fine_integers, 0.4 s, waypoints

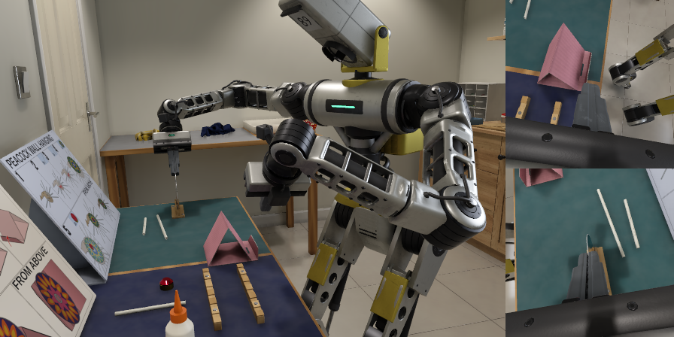R 396 -382 127, 26 58 -77, 92 -40 0, 0. L 416 69 140, -24 -66 -71, -90 42 -8, 0. Base. Camera 898 688 399, -57 -79 -23, -80 60 -4
39588,-38191,12739,-22178,-14512,-8051,28,41639,6880,13999,12847,-20861,6291,0,0,0,0

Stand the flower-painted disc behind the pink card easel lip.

39471,-38039,14397,-22162,-14491,-8053,0,41645,6865,13968,12844,-20858,6290,0,-14,5,0
